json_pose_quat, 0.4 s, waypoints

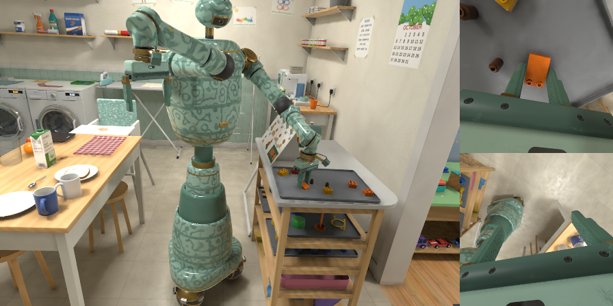R 336 -485 422, 0 0 -100, 0 -100 0, 110. L 515 152 21, -1 0 -100, -16 -99 0, 35. Base. Camera 1076 -896 610, -65 66 -37, 70 71 5
{"right": {"position": [0.336, -0.485, 0.422], "rotation": [0.000, -1.000, 0.000, 0.000], "gripper": 0.110}, "left": {"position": [0.515, 0.152, 0.021], "rotation": [0.002, -0.997, 0.079, 0.005], "gripper": 0.035}, "base": [0.000, 0.000, 0.000]}

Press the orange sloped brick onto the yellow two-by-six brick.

{"left": {"position": [0.516, 0.152, 0.026], "gripper": 0.000}}
